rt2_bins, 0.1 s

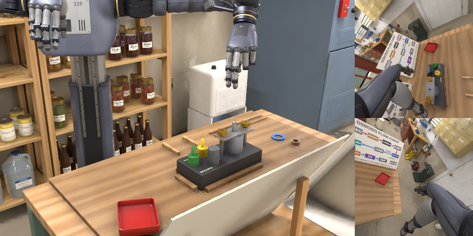R 507 45 1224, 0 0 -100, 100 0 0, 96, tips 15 -12 123, 21 106 124, 4 106 125, -13 107 122, -28 104 102. L 469 493 1115, -2 6 -100, -95 32 4, 96, tips 15 12 123, 23 -106 124, 6 -106 125, -10 -40 66, -21 -39 60. Base. Camera 1510 294 1445, -92 4 -40, 4 100 0

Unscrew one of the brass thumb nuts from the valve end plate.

0 128 128 128 128 128 128 0 128 128 128 128 128 128 128 128 128 128 128 128 128 128 128 127 131 125 126 128 130 0 128 128 128 128 128 128 128 128 128 128 128 128 128 128 128 128 128 128
